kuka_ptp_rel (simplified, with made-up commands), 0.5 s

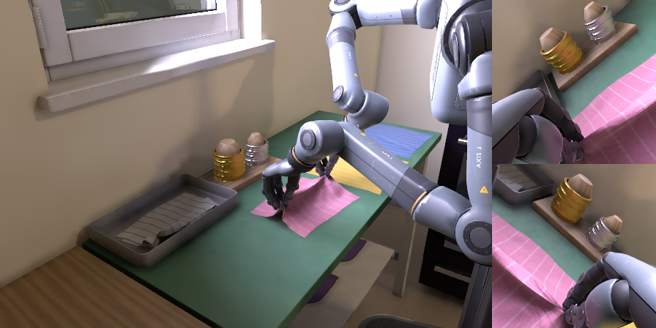R joints 81 39 -106 125 -142 85 -49, 355 -61 835, -3 0 -100, 96 -27 -3, 0, tips 16 44 123, 24 54 124, 6 55 125, -13 49 121. L joints -14 23 -32 128 2 -69 17, 422 123 833, -1 0 -100, -94 35 1, 0, tips 16 -42 124, 24 -54 124, 6 -53 126, -13 -47 121. Torso joints 690. Base. Camera 182 950 1344, 34 -84 -43, -93 -36 -3

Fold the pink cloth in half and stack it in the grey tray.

R: PTP_REL {A1 6.77, A2 4.01, A3 4.09, A4 6.29, A5 5.48, A6 2.43, A7 -2.73}
R: GRIP(0.6)
L: PTP_REL {A1 2.17, A2 -0.11, A3 1.83, A4 8.16, A5 0.88, A6 -9.06, A7 0.97}
